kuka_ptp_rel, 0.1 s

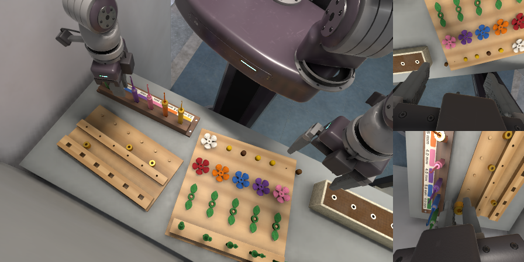R joints -9 13 43 105 0 19 -121, 364 -138 177, 0 0 -100, 76 65 0, 17. L joints 39 5 15 148 -2 13 -38, 208 313 246, 0 1 -100, 0 -100 -1, 94. Torso joints 807. Base. Camera 499 199 663, -36 -23 -91, -70 71 10

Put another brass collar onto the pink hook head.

R: PTP_REL {A1 -1.97, A2 -2.97, A3 0.45, A4 3.26, A5 0.05, A6 -0.70, A7 -8.97}
R: GRIP(0.0)
